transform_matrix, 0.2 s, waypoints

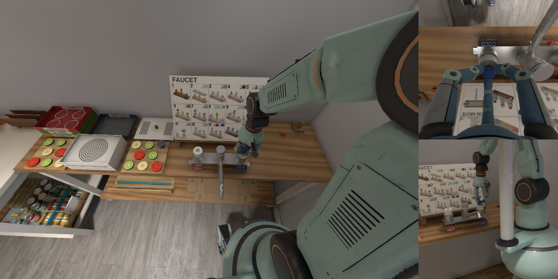R 342 13 148, -1 0 -100, 63 78 0, 20, tips 0 -17 146, 16 9 146, -16 9 146. Base. Camera 42 202 689, 56 -7 -82, -12 -99 0
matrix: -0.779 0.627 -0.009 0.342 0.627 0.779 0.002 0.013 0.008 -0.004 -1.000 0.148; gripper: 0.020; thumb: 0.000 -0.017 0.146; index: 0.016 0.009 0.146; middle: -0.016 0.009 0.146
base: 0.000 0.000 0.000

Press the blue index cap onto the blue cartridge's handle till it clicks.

matrix: -0.779 0.627 -0.010 0.342 0.627 0.779 0.002 0.012 0.009 -0.004 -1.000 0.141; gripper: 0.005; thumb: 0.000 -0.012 0.144; index: 0.009 0.005 0.142; middle: -0.009 0.005 0.143
